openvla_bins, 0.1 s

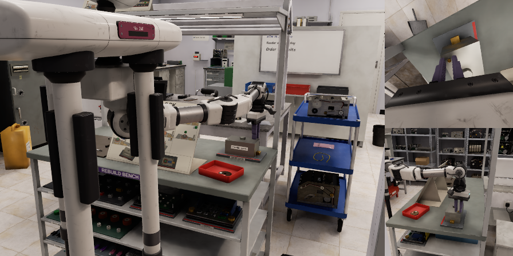R 297 39 1530, 0 97 25, -57 20 -80, 16. Base. Camera 514, 1 -97 -25

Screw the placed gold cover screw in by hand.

128 128 128 129 85 117 38 128 128 128
